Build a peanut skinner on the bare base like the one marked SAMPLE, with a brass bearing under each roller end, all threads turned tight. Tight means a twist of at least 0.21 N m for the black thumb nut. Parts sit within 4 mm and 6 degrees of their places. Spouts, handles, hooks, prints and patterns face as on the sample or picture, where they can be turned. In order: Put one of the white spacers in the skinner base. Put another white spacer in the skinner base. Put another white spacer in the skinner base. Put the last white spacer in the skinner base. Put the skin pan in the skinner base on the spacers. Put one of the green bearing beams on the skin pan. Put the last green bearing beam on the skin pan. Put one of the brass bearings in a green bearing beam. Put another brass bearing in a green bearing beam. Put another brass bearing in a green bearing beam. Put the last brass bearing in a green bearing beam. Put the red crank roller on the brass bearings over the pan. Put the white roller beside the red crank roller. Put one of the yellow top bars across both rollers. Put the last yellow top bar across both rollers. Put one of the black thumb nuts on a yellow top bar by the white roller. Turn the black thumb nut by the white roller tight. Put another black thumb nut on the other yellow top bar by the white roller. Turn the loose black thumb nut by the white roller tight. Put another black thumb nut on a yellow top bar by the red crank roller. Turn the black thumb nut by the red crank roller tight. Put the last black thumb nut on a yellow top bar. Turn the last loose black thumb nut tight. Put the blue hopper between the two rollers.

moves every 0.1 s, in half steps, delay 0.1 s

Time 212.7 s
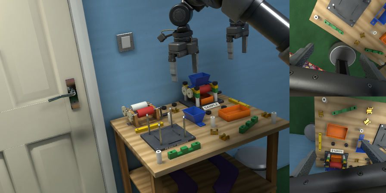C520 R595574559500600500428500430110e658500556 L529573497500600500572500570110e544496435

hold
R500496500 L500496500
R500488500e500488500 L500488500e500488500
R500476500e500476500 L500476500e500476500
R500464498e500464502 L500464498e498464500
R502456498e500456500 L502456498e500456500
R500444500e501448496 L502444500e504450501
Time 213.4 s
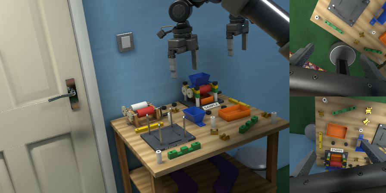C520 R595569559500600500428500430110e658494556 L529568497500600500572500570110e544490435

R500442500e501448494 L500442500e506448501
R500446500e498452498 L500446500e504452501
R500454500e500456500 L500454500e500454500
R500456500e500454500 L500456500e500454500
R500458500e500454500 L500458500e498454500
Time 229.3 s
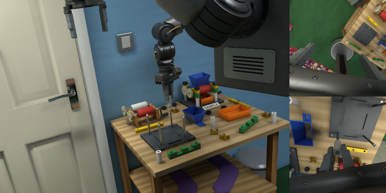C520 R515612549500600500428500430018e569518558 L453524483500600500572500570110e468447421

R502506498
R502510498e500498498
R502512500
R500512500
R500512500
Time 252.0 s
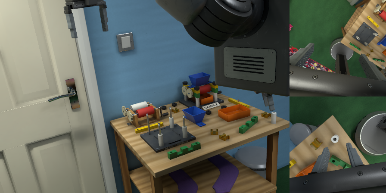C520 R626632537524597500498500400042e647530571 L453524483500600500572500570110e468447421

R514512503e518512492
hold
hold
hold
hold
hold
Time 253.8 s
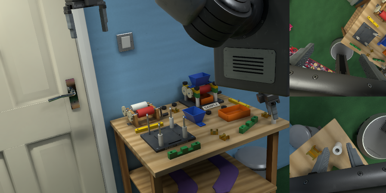C520 R628643538525597500499500400038e647536570 L453524483500600500572500570110e468447421

hold
hold
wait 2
R500498500
R500496500
R496484499500496500500
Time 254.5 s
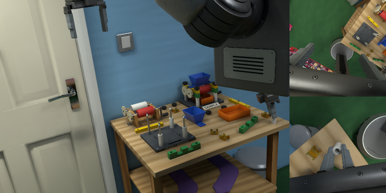C520 R628643538525597500499500400018e647536570 L453524483500600500572500570110e468447421

R490470500500490500500
R469456500500482500500
R440446502500472500500
R416446501500464498500
R402452502500460498500e370478517
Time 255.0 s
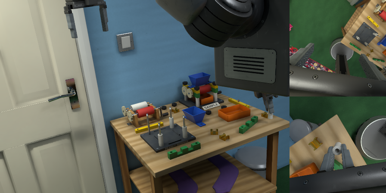C520 R620633538524597503513500401018e636533573 L454524483500600500572500570110e468447421

R394460500500458498500e356466515
R393466502500460498500e360462503
R394468500500458500500e367458492
R394472500500460500500e375456484
R392474500500460500500e388460478
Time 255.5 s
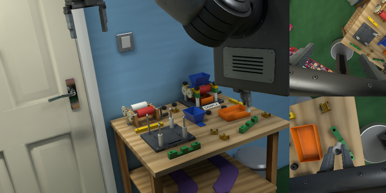C520 R592623538522597512550500413018e603523572 L453524483500600500572500570110e468447421

R389476501500460500500e401468473
R389476501500460500500e412468471
R390478499500460502500e413460465
R390480499500460502500e418456464
R388480499500458502500e424464462 Le502500500
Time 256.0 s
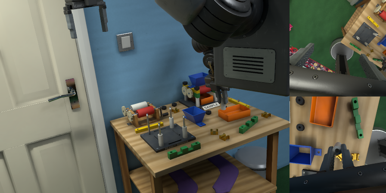C520 R564618538516597519576500435018e580514564 L453524483500600500572500570110e468447421

R388482499500458500500
R387482501500460500500
R389486501500460500500
R387484501502460502500
R386484498502458502500
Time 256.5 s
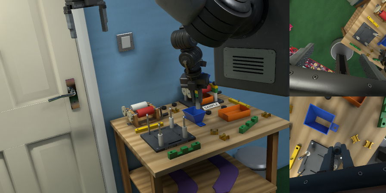C520 R537614538509597523594500465018e565510554 L453524483500600500572500570110e468447421

R386486498500458502500
R386488498500458500500
R388490499500460500500
R388490499500460502500
R390492499500460502500
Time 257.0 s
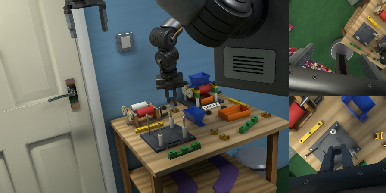C520 R509611537501597524600499499018e552508542 L453524483500600500572500570110e468447421

R398494499502462502500
R413498498502468502500
R435504499502476502500e473520464
R461512500500486500500e483528476
R482512500500492500500e490522488
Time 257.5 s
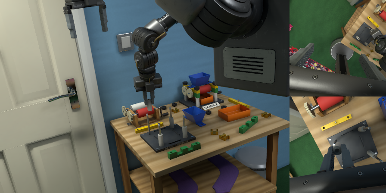C520 R490611536494597524597500522018e544512531 L453524483500600500572500570110e468447421

R496508501e496512497
R500502502
hold
hold
R500504500
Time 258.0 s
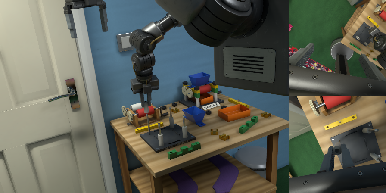C520 R489612537494597524597500525018e544514531 L453524483500600500572500570110e468447421

R500508500
R502510498
R502510498
R502512500
R500512500
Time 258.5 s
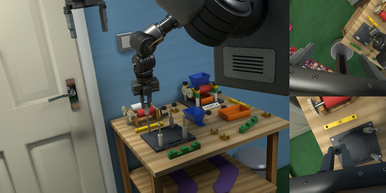C520 R489615537494597524597500525018e544515531 L453524483500600500572500570110e468447421

R500508500
hold
hold
hold
R500522500
R500546500
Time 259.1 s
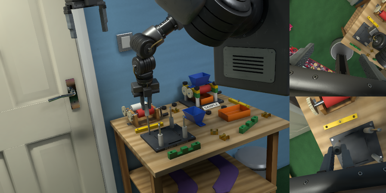C520 R489617537494597524597500524018e544517530 L453524483500600500572500570110e468447421

R500572498e501574486
R500606498e508604481
R497602504e507600475
R500576502e504572472
R500550500e503550476
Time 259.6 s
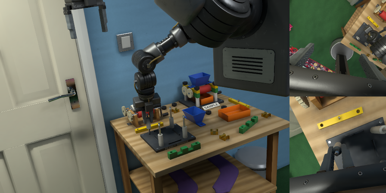C520 R489635537494597523597500524018e545536525 L453525484500600500572500570110e468447421

R500532500e502536480
R500518500
hold
hold
R500500500
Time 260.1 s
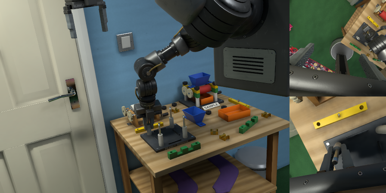C520 R489640537494597524597500525018e545540522 L453524483500600500572500570110e468447421

hold
hold
R500500500500500500540
R500500500500500500540
R500500500500500500540
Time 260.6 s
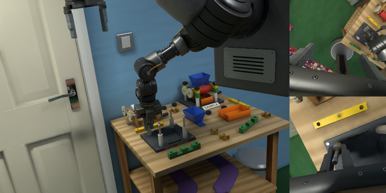C520 R489640537494597524597500525031e545540522 L453524483500600500572500570110e468447421

R502500500500500500540
R502500500500500500540
R500500500500500500540
R500500500500500500540
hold
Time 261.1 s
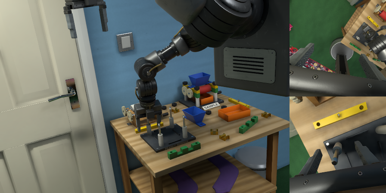C520 R489640537494597524597500525102e545541522 L453524483500600500572500570110e468447421

hold
hold
R500488500
R500466500
R500440500500498500500
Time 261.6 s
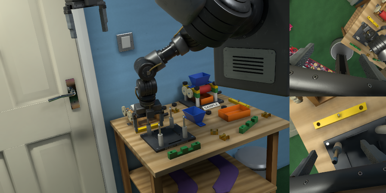C520 R489636537494597524597500525106e545539524 L453524483500600500572500570110e468447421

R502418498498494500500
R514410503498486500500
R535416509496474499500
R560436517495464497500
R579458523493460496500e570448593
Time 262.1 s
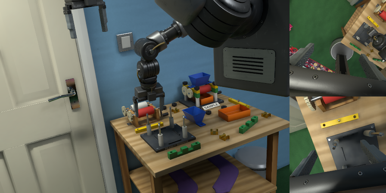C520 R494618538491597521592500539106e552523541 L453524483500600500572500570110e468447421

R589478525493460496500
R593490524495460495500
R595500524495460495500
R595504524495460495500
R595510526495460495500
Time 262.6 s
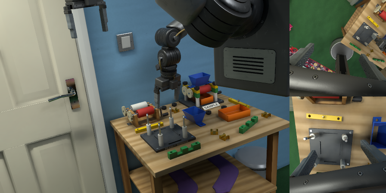C520 R519615545488598512571500571106e572517559 L453524483500600500572500570110e468447421

R593512524495462495500
R593516524495462495500
R593518524495462495500
R595520526495460495500e579496531
R593520526497460493500
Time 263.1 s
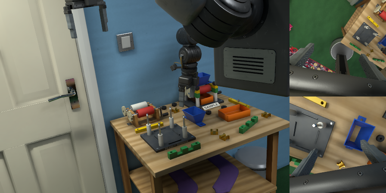C520 R542620552489599505544500590106e592516570 L453524483500600500572500570110e468447421

R591522525497460493500
R591524523497462493500
R593526524497462495500e585518516
R593526526499460496500e585522512
R591528525499460494500e580520509
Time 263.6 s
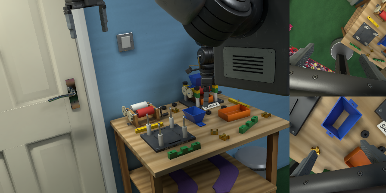C520 R562625557493600501515500599106e612518575 L453524483500600500572500570110e468447421

R589528525501460494500e577520504
R589532525501462494500e580524500
R589534525501462494500
R583534524499464494500e566518496
R575532522501466494500e561522492
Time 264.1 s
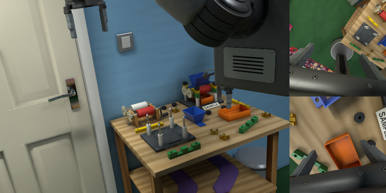C520 R583633563498600500482500598106e630523575 L453524483500600500572500570110e468447421

R558530516501472496500e544520493
R536526512500482498500e524516495
R519518506500490498500
hold
R502502500
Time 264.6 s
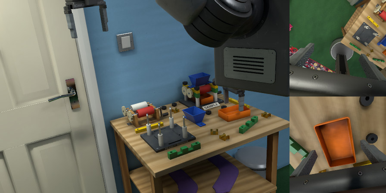C520 R592638566500600500468500595106e636526574 L453524483500600500572500570110e468447421

hold
hold
R502516500
R502530498500498500500
R502534498
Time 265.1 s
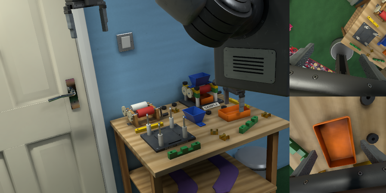C520 R593641566500600500468500595106e636528574 L453524483500600500572500570110e468447421

R500526498
R500516500
R500510500
hold
R500502500
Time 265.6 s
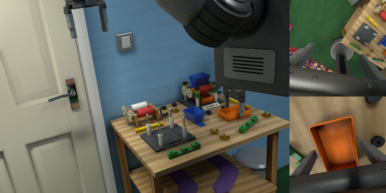C520 R593646566500600500467500594106e635531573 L453524483500600500572500570110e468447421

hold
hold
hold
R500498500500500500473
hold
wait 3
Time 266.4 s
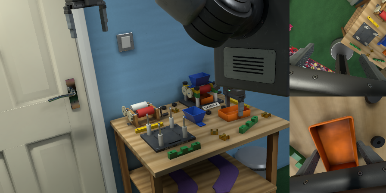C520 R593646566500600500467500594083e635531573 L453524483500600500572500570110e468447421

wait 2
R500496498
R500484498500504500500
R496466497500512500500
R483446494500522500500
R466428485500532500500
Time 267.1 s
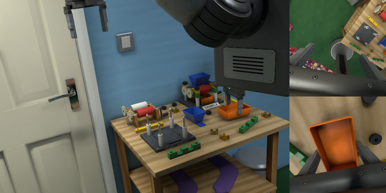C520 R591638565500600500477500597083e636528574 L453524483500600500572500570110e468447421

R448422477500538500500
R432428471500540500500
R421438467500542498500
R416446464500542498500e415478505
R412454463500542500500e412476502
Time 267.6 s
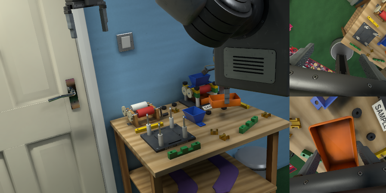C520 R575623558500600500508500600083e624521575 L453524483500600500572500570110e468447421

R410460463500542500500
R408464460500542500500
R406468460500542500500
R406474460500542500500
R404476459500542500500
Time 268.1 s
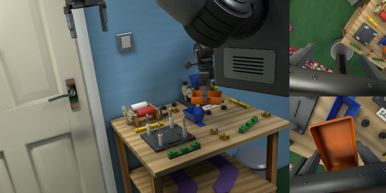C520 R553615549500600500543500590083e601518573 L453524483500600500572500570110e468447421

R406478460500542500500
R404480459500542502500
R404486459500542502500e406488460
R404490459500542500500e404480453
R404492459500542500500e405486447
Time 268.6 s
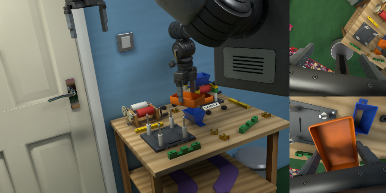C520 R530611539500600500572500570083e578516563 L453524483500600500572500570110e468447421

R404498459500542502500
R410504463502540502500
R421514467502534500500
R444520476500526500500
R468524485500518502500
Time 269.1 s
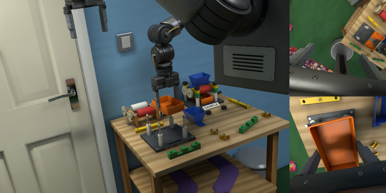C520 R509613530501600500590499544083e561519550 L453524483500600500572500570110e468447421

R489520496
hold
R502502502500500500500
hold
hold
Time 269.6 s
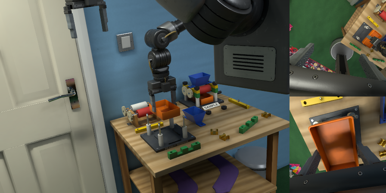C520 R508615530500600500591500540083e560522549 L453524483500600500572500570110e468447421

R498502498
R500508498
R502528500
R502548500
R500566500
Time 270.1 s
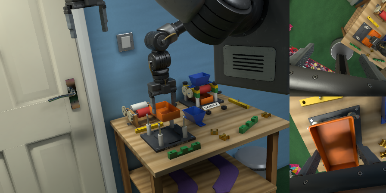C520 R508620529500600500591500540083e559525548 L453524483500600500572500570110e468447421

R500570500
R500572500
R500570500
R500560500
R500550500
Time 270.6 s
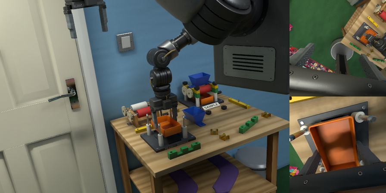C520 R508637529500600500591500541083e558536543 L453524483500600500572500570110e468447421

R500536500
R500524500
hold
hold
hold
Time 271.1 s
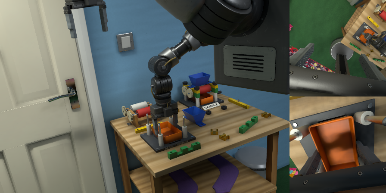C520 R508643529500600500591500540083e558540541 L453524483500600500572500570110e468447421

hold
R500502500500500500513
hold
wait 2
R500500500
hold
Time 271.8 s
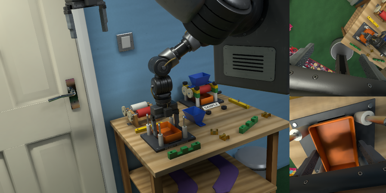C520 R508643529500600500591500541096e558540540 L453524483500600500572500570110e468447421

R500488498
R500466498
R516450501500508500500
R548446504500522500500
R579458504500532500500
R599474507500538500500e576490567
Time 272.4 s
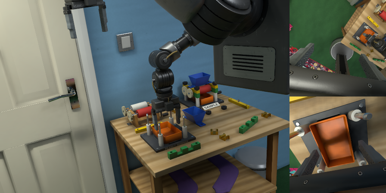C520 R513634530500600500595500532096e565535550 L453524483500600500572500570110e468447421

R609488505500540500500
R611496505498542500500
R610500503498540500500
R609504505498540498500
R609504505500540498500
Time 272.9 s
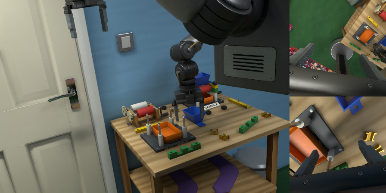C520 R542632531499600500600501495096e587537563 L453524483500600500572500570110e468447421

R609506505500540498500
R610508503500540500500
R610510503498540500500e595506522
R609512505498540500500e596502518
R609512507500540500500e601504513
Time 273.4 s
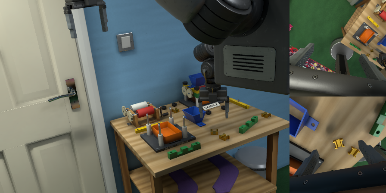C520 R566633532500600500594500465096e610539570 L453524483500600500572500570110e468446421

R607516504500540500500
R605516504500540500500
R600518503498536500500
R585518502498530500500
R565518503500524498500
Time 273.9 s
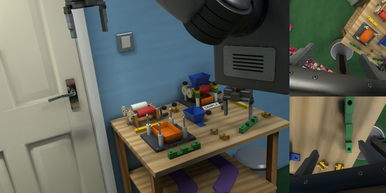C520 R594638534500600500576500435096e636540570 L453524483500600500572500570110e468447421

R542520503500518498500
R522516503
R508510500500504500500
hold
R500500500
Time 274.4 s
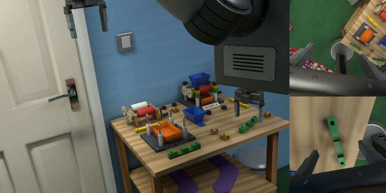C520 R600641534500600500570500428096e642541569 L453524483500600500572500570110e468447421

hold
R500502500500500500460
R498514500500500500460
R498528500500500500460
R500534500500502500460
R500532500500500500471
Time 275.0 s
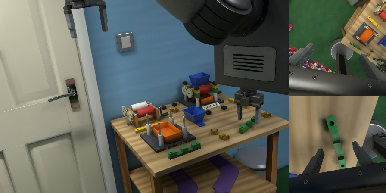C520 R599645534500600500569500428056e641544568 L453524483500600500572500570110e468447421

R500522500
R500514498
hold
hold
hold
